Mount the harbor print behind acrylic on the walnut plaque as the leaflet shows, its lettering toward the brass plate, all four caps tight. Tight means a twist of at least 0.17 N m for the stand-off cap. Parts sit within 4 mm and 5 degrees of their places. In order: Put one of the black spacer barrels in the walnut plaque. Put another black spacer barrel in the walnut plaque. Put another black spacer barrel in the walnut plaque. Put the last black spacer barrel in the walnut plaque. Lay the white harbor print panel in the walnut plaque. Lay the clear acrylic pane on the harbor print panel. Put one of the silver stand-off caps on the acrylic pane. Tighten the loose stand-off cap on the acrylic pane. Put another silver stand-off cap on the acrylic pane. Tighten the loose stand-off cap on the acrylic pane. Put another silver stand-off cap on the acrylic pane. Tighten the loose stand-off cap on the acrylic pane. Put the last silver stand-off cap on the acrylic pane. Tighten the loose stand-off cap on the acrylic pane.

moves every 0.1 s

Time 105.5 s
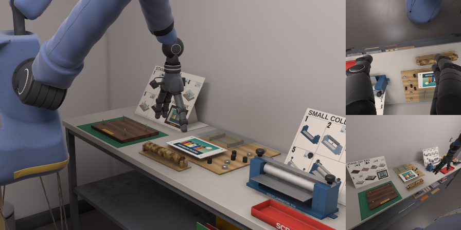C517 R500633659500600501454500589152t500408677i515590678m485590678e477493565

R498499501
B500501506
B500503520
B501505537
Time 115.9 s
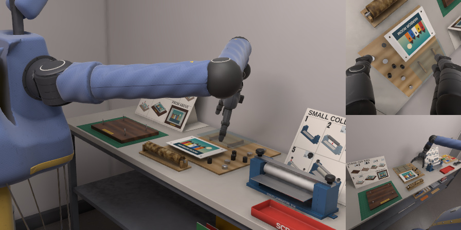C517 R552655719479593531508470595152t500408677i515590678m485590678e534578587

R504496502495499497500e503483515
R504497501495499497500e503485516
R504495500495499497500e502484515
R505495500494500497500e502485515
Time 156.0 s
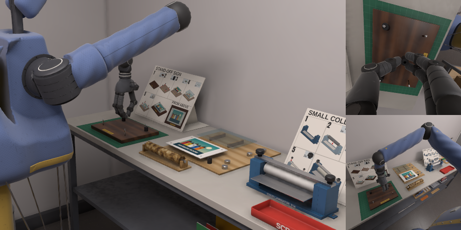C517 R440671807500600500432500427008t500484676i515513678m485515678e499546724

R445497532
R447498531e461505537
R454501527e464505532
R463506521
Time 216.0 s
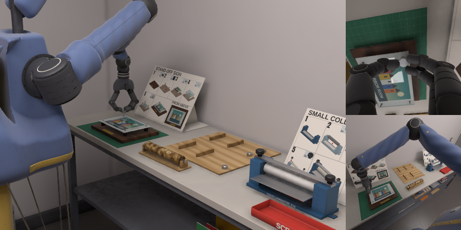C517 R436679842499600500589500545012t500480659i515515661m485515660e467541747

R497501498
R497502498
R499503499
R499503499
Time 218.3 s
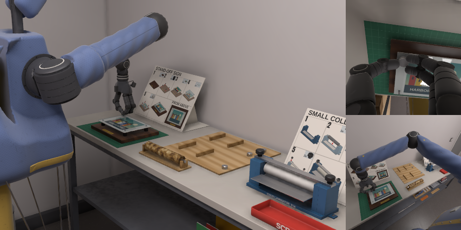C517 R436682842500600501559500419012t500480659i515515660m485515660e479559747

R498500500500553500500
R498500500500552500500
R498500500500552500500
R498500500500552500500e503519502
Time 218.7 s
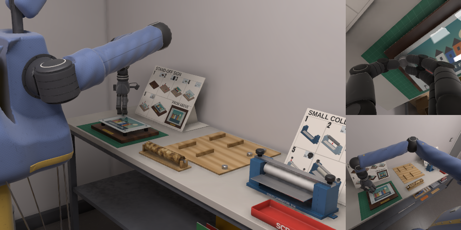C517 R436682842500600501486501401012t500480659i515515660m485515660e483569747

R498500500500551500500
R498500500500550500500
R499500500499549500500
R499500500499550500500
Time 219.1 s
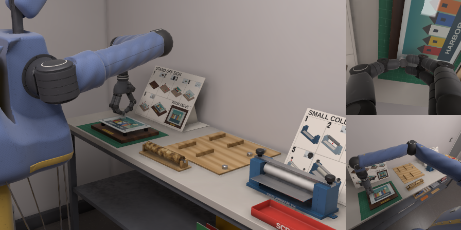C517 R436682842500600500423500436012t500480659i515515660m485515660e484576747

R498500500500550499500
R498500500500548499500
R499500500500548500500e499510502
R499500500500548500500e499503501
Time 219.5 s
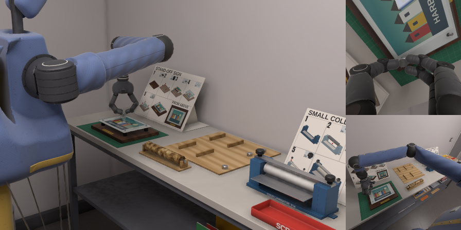C517 R436682842500600500400500503012t500480659i515514660m485514660e485581748

R499500500500548500500e499502501
R499500500500548500500e499502501
R499500500500548500500e499502501
R499500500500548500500e499503501
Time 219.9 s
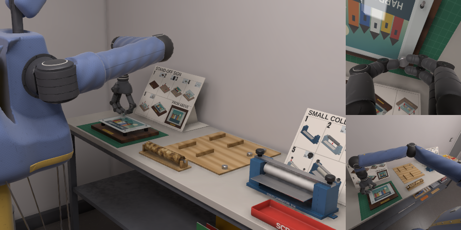C517 R436682842500600500426500567012t500480659i515514660m485514660e485581747

R499500500500548500500e499503501
R499500499500549500500e499502501
R499500499500548500500e499502501
R499500499500548500500e501504500
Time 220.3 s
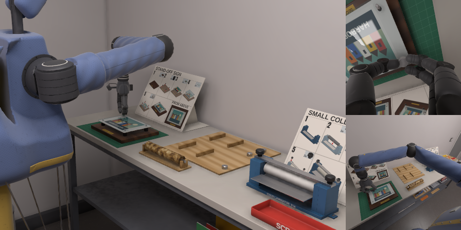C517 R436682842500600500488500599012t500480659i515514660m485514660e485581747

R499500499500548500500e500505501
R499500499500548500500e499502501
R498500499500546500500t500505498i500494496m500496498e500503500
R498500499500531500500t500502500i500498499m500499500e500501500
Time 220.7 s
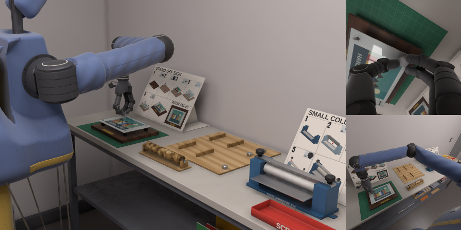C517 R436682842499600500553501585012t500480659i515515660m485515660e485582747

R498500499500512500500t500499500i500501500m500501500e498495501
Rt500498500i500502500m500502500e497491501
R499500500500497500500t500496500i500504500m500504500e497491501
R499499500500480500500t500495500i500505500m500505500e496488501
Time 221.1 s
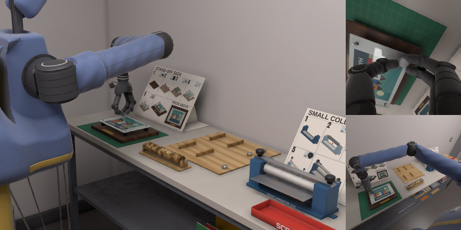C517 R436682842499600499553501585017t500478659i515517660m485517660e485578747

R499499500500461500500i500506500m500507500
R499498499500452500500t500499500m500505500
R500497499501450500500e495483501
R500499499500449500500
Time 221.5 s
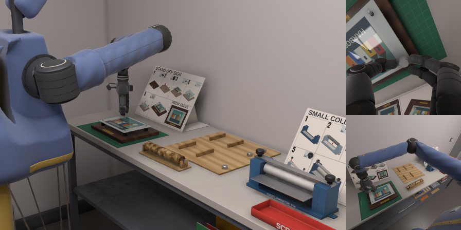C517 R436682842500600500486500599024t500476659i515522660m485523661e483571747

R499498500500449500500
R498499500500450501500e492484502
R500498500500450500500
R500499500500448500500
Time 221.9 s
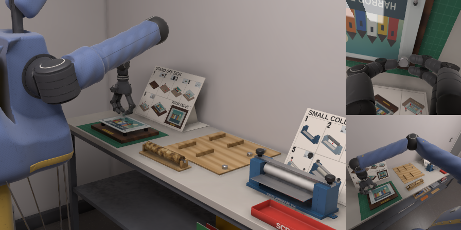C517 R436682842500600499422501563024t500476659i515522660m485523661e479563748

R499499500500450500500
R499499500500454500500
R500498500500457500500
R500498499500455501500
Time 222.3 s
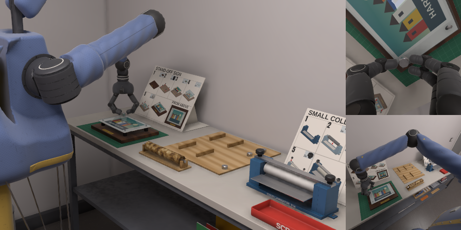C517 R436682842501600499400501500024t500476659i515522660m485523661e476556748

R499498500500451501500
R499499500500447500500
R498499500501445500500e483478502
R498498500501445500500
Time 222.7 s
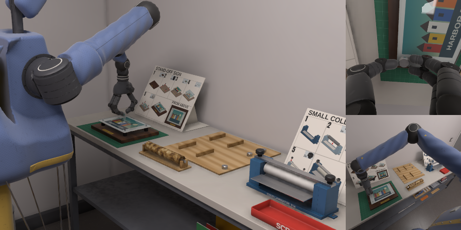C517 R436682843501600500430500429024t500476659i515522660m485523661e470547748

R498498500500445500500
R499498499500445500500e479479502
R498499499500444501500
R499498499500444501500
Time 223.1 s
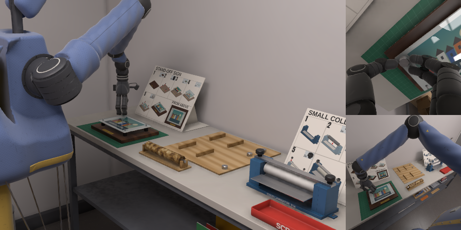C517 R435682843500600500504500400024t500476659i515522660m485523661e461537749

R499498499501449500500
R499498499501454500500
R499499498500457500500
R499499498500459500500e494498502
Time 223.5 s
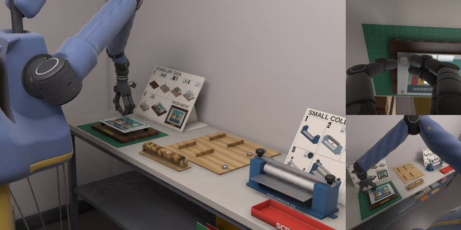C517 R435682842501600500567500425024t500476659i515522660m485523661e452530750

R499498499500459501500e501501500
R500499499500459501500e504504500
R500498499500458500500e501502500
R499498498500459500500e500502501
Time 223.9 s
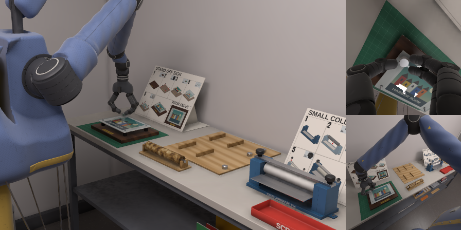C517 R435682842500600500597500478024t500476659i515522660m485523661e452530749

R499498498500459500500t500507500i500495500m500494500e499501501
R499499498500458500500e502504501
R499499499500458500500i500495500e501503501
R500499499500464500500t500503500i500495500m500494500e503504501
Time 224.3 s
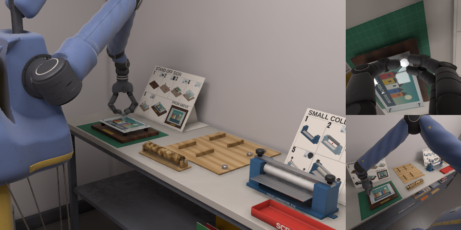C517 R435682842500600500593500537013t500482659i515518661m485517661e452530749

R500499499500479500500t500498500i500499500m500494500
hold
Rt500501499i500498499m500499499
Rt500504498i500496498m500498498
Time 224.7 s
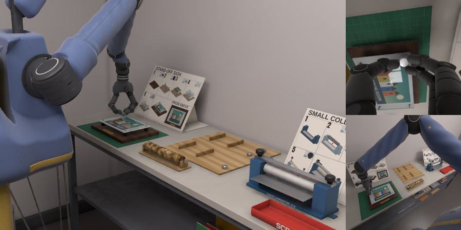C517 R435682842500600500588500548013t500480659i515517661m485514661e452530749

R498499499500508500500t500506497i500494497m500496497
R498499500500529500500
R498499500500548500500
R499499500500556500500
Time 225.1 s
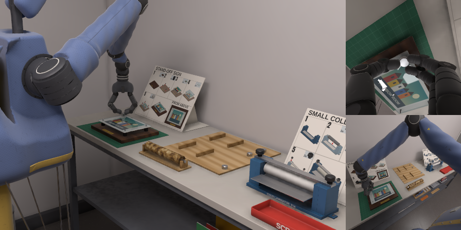C517 R435682842500600500600500502012t500481658i515517661m485515661e458534749

R499499501500557500500
R499499501500557500500
R499500501500557499500
R499500501500556499500
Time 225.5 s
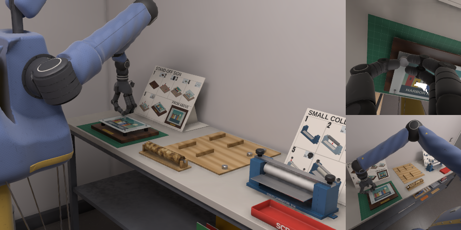C517 R435682842500600500569500427012t500481658i515517661m485515661e468543748

R500500501500557500500
R500500500500555500500
R500500500500555500500
R500500500500554500500e510524502
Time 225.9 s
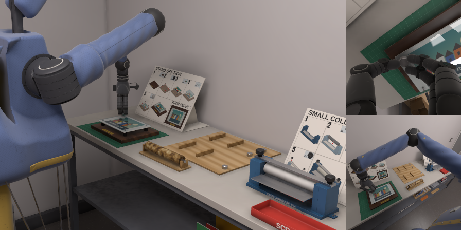C517 R435682843500600501495501400012t500481658i515517661m485515660e476554748

R500500500499553500500
R500500500499553500500
R500500499500553499500
R500500499500553499500
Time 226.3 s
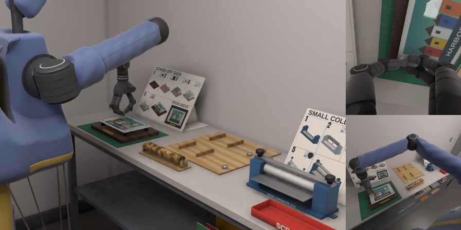C517 R436682843501600500426501433012t500481658i515517661m485515660e480564748

R500500499500552500500
R500500498500552500500e506519500
R500500498500551500500
R499500498500550500500
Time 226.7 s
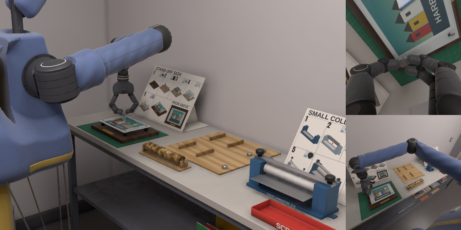C517 R436682842500600500400500503012t500481658i515517661m485515660e483571747

R499500498500550500500
R499500498500551500500
R499500498500551500500e502517501
R498500498500550500500
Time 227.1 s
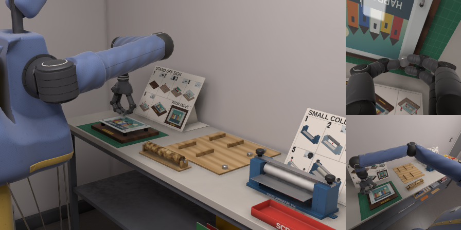C517 R436682842500600500428500570012t500481658i515517661m485515660e485579747

R498500498500549500500e501513501
R498500498500549500500e500507501
R498500498500549500500e499502501
R497500499500548500500e500502500
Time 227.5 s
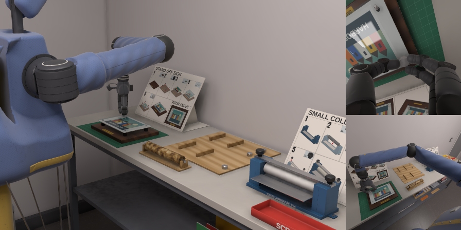C517 R436682842500600500484500599012t500481658i515517661m485515660e486582747

R497500499500548500500e499503501
R497500499500543500500t500504498i500496498m500497499e499502501
R498500499500526500500t500501500i500499500m500499500e498497501
Rt500499500i500501500m500501500
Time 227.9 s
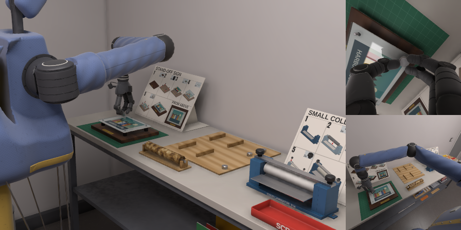C517 R436682842500600500541500591012t500481658i515517661m485515660e485581747

Rt500497500i500503500m500503500
R498499499500493500500t500495500i500504500m500504500
R499499500500474500500t500495500i500505500m500507500e497490501
R499498500500457500500t500497500m500507500
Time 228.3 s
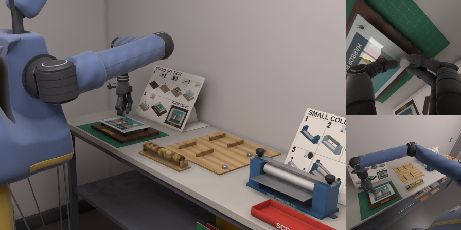C517 R436682842500600500518500598022t500476658i515521661m485520660e485579747

R500498500500450500500m500504500
R500499500500449500500
R501499500500450500500e494483501
R500499500500450500500
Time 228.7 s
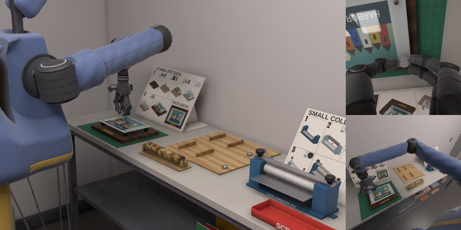C517 R436683842500600500446500584025t500476658i515523661m485523660e483571747

R500498500500450500500
R499498500500449500500e492483502
R499499500500448500500
R499499501500447500500e489480502
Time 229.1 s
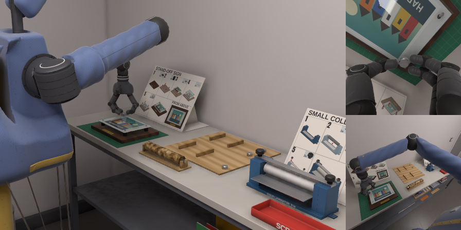C517 R436683842500600500403501524025t500476658i515523661m485523660e480563748

R499498501500448500500
R499498501500448500500
R498498500500448501500e487481502
R498499500500447501500
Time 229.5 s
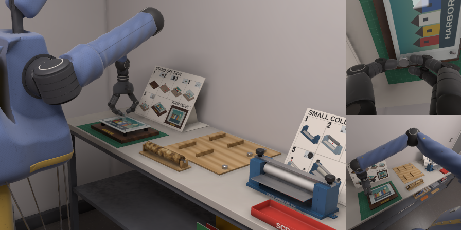C517 R436682843500600500414500449025t500476658i515523661m485523660e474554748

R499498500500447500500
R499498500500445500500e483479502
R498498499501445500500
R498499499501445500500
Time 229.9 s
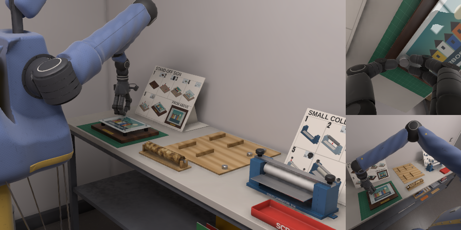C517 R436682843501600500477500403025t500476658i515523661m485523660e467544749

R498499499500444500500e479479502
R498498499500443500500
R498498499500443501500
R499499498500443501500e476482502
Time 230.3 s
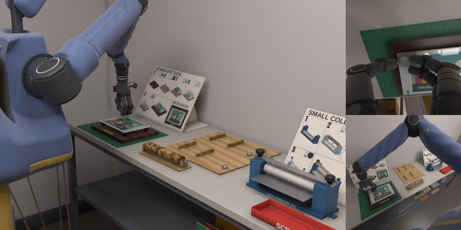C517 R435683843500600500557500418025t500476658i515523661m485523660e458535749

R500498498500446501500
R499498498500453500500e490494501
R500498499501456500500e501502500
R500500498500458501500e505505500
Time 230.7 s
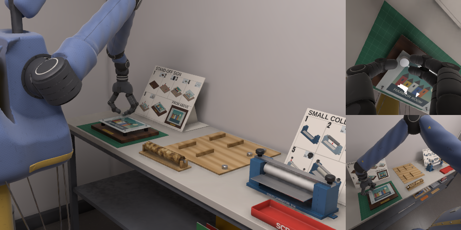C517 R435683842500600500597500474025t500476658i515523661m485523660e452530749

R500499498500459501500e501502501
R499498498500458500500t500503500i500498499m500498499e501502501
R499498499501458500500t500506501i500494500m500495500e501503501
R500499499500459500500t500506500m500495500e503505501
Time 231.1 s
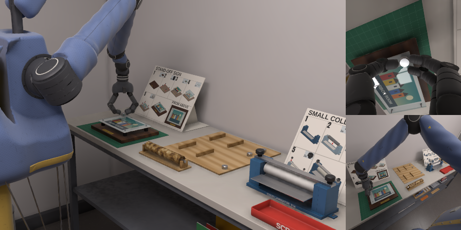C517 R435682842499600500594501535018t500479659i515520660m485520660e452529749

R500499499500460500500i500495500m500495500e504505501
R500499499500472500500t500503500i500494500m500495500
Rt500498500i500499499m500495500
Rm500495500
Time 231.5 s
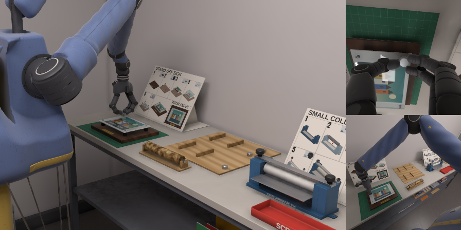C517 R435682842499600500578500563014t500481659i515518661m485515661e452529749

Rm500494499
R499499499500500500500m500494499
Rt500502499i500498499m500498499
Rt500504498i500496499m500498498
Rt500505498m500498498
Ri500495498m500497498
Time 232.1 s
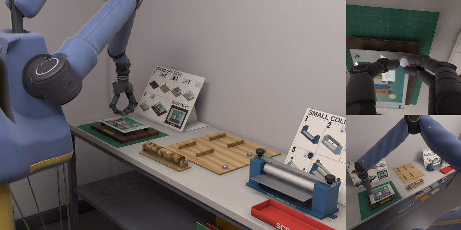C517 R436682842499600500578501563012t500481658i515518660m485513660e452529749

R498499499t500505498
Ri500494498m500496498
R498499499500502500500t500506497i500493497
R498499499500519500500m500495497
R498500499500541500500
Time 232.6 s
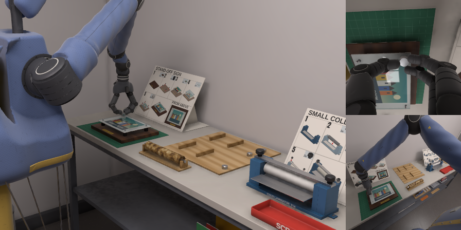C517 R435682842499600500588500547012t500481658i515518661m485513660e454530749

R498500500500555500500
R497500500500558500500
R498500500500558500500
R498500500500557500500
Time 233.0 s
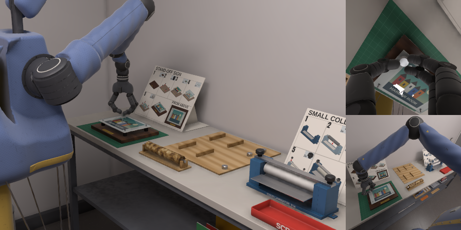C517 R435682842499600501594501467012t500481658i515518660m485513660e465539748

R498500501499557500500
R498500501499556500500
R498500500500555499500
R499500500500556499500
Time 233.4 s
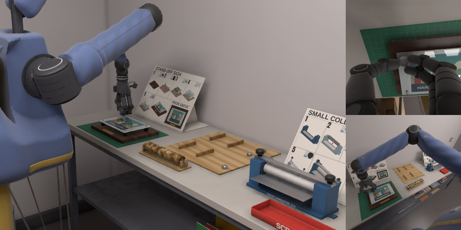C517 R435682842500600501540501409012t500481658i515517660m485513660e473550748

R499500500500556500500
R499500500500554500500
R499500500500554500500t500505498i500494498m500497499
R500500500500554500500t500503499i500495498m500498500e508525502
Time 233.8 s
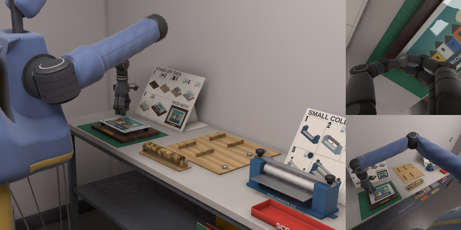C517 R435682843501600501464501407012t500481658i515517660m485512660e478560748

R500500500500553500500
R500500499500554500500
R500500499500553500500e505523502
R500500499500553500500
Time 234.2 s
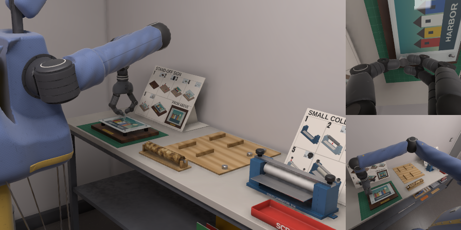C517 R436682843501600500408501460011t500481659i515517661m485512660e482569748

R500500499500552500500
R500500498500551500500e504520501
R499500498500551500500
R499500498500551500500
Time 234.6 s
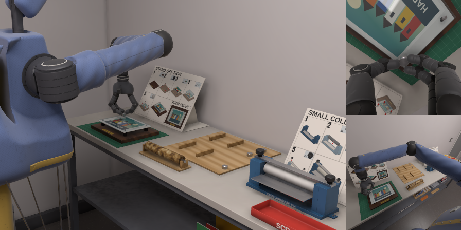C517 R436682842500600500406500533011t500481659i515517661m485512661e484577747

R499500498500550500500e502518501
R499500498500550500500
R498500498500549500500e500509501
R498500497500549500500e499503501
